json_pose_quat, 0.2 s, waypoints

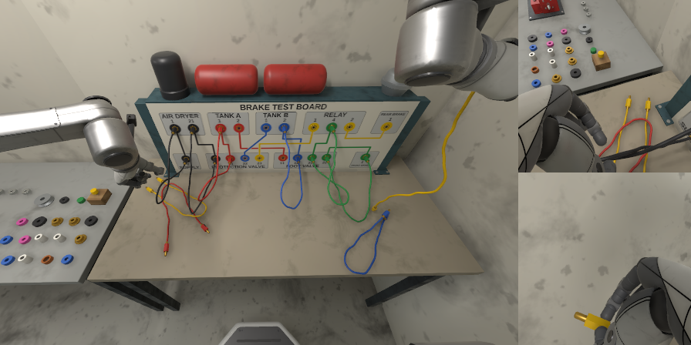R 517 -440 583, 78 -62 -12, -63 -74 -25, 0, tips 18 39 122, 19 63 123, 7 48 68, -11 47 60. L 554 322 242, 43 -35 -83, 1 -92 39, 10, tips 17 -32 122, 18 -70 124, 6 -46 80, -11 -43 71. Base. Head -1 47. Camera 135 0 704, 68 -1 -73, -1 -100 0
{"right": {"position": [0.517, -0.440, 0.583], "rotation": [0.136, 0.669, -0.337, 0.648], "gripper": 0.000, "thumb": [0.018, 0.039, 0.122], "index": [0.019, 0.063, 0.123], "middle": [0.007, 0.048, 0.068], "ring": [-0.011, 0.047, 0.060]}, "left": {"position": [0.554, 0.322, 0.242], "rotation": [0.192, 0.956, 0.046, 0.218], "gripper": 0.010, "thumb": [0.017, -0.032, 0.122], "index": [0.018, -0.070, 0.124], "middle": [0.006, -0.046, 0.080], "ring": [-0.011, -0.043, 0.071]}, "base": [0.000, 0.000, 0.000], "head": [-0.011, 0.821]}

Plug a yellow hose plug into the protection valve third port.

{"right": {"position": [0.522, -0.442, 0.613], "rotation": [0.087, 0.672, -0.275, 0.683], "thumb": [0.024, 0.060, 0.112], "index": [0.022, 0.046, 0.114], "ring": [-0.011, 0.046, 0.060]}, "left": {"thumb": [0.017, -0.033, 0.122], "index": [0.018, -0.069, 0.124], "middle": [0.006, -0.047, 0.080]}}
